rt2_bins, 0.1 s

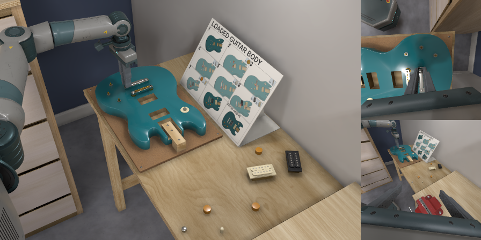R 551 -69 368, 14 73 -67, 98 -21 -3, 128. L 324 819 88, 0 0 -100, -55 84 0, 15. Base. Camera 491 -440 1101, 2 72 -70, 100 -4 -1

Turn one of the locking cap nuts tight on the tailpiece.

0 128 128 128 128 128 128 0 128 128 128 128 128 128 196 128 128 128
